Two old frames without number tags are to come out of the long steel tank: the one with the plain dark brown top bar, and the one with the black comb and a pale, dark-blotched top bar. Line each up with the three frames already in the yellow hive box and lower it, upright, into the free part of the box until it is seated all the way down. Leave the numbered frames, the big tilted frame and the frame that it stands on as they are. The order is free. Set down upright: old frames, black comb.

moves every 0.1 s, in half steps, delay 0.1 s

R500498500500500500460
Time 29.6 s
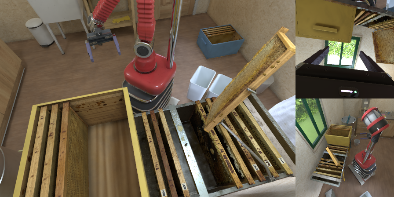C557 R444632396533509406594500533128

R506496496498496508460
R515494487495488520460
R525492477490480533500
R530490470487474543460
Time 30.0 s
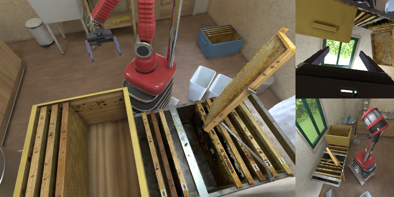C557 R446632394537510408592509538122

R536488469487470549460
R537488467486468551460
R538490465485468553460
R538492465485468553460
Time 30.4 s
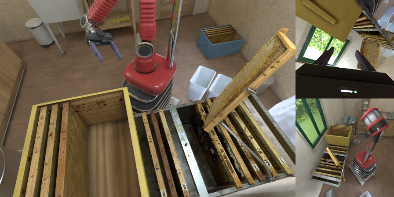C557 R454630388551516416574542553086

R537492467485470553460
R535490466485470553465
R532490467485470553500
R534492468485468553500
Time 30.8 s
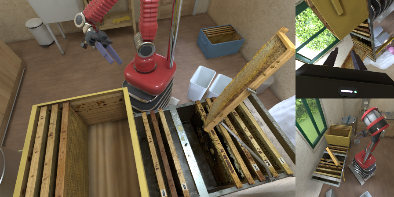C557 R462628380561531427535572560046

R532494467485468553500
R532492467485468553500
R530492466486470551500
R530492466486470551500
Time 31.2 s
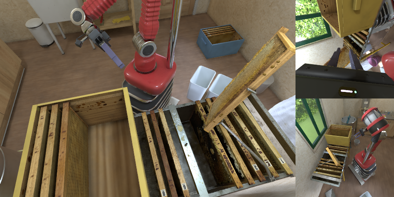C557 R468627374563544436497583555038

R529492465485470553500
R529492465485468553500
R527492464485468553500
R525492463485470553500
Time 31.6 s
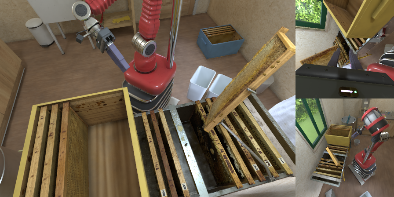C557 R475626366556562445451578539038

R525492463485470553500
R525490463485470553500
R525490463485468553500
R525490463485468553500
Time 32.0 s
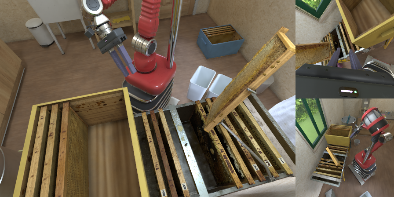C557 R479625359544573448423560520038

R529496463485468553500
R539500466483470552500
R553510475485472548500
R564522483487476540500
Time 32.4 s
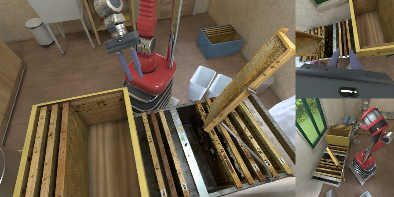C557 R486625352527581447404529495038

R572530489489480535500
R578538496489484526500
R584544506491488518500
R587552514494490513500
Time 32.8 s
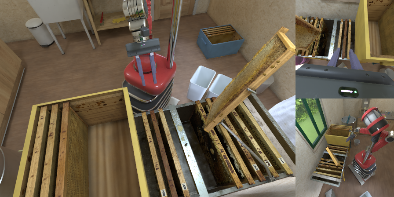C557 R502631350515581444402505481038

R591558519496494509500
R596562523496496504500
R599566525496498500500
R600568528496500498500
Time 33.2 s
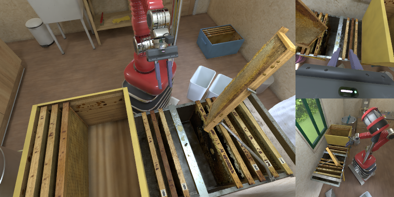C557 R520643355513580441403499477038

R600568528
R600568528498500499500
R601570526496500498500
R601572526
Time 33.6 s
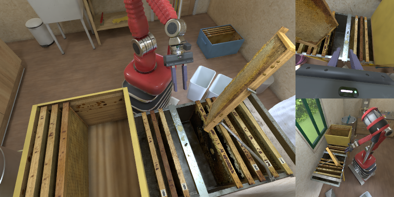C557 R541657361513578439403498477038

R600576519497500496500
R597586508
R589596497498498499500
R575598484
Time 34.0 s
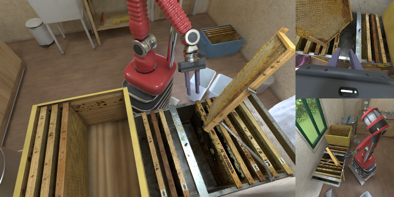C557 R561674365514577438403499477038

R556590477
R539570475
R522546482
R510520489
